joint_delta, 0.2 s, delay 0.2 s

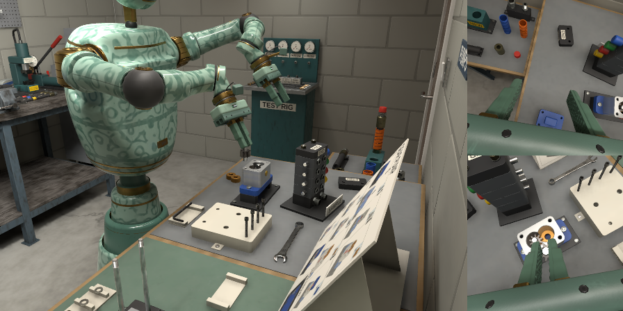R joints 94 22 -94 113 93 -121 -31, 500 -79 162, 56 -18 -81, -31 -95 0, 11. L joints 122 44 -113 121 -135 81 59, 518 179 236, 57 -1 -82, 0 -100 1, 67. Torso joints 349. Base. Camera 908 -1000 506, -41 84 -35, 90 43 0

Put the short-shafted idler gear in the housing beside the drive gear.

R481511519456462535423489 B500500500
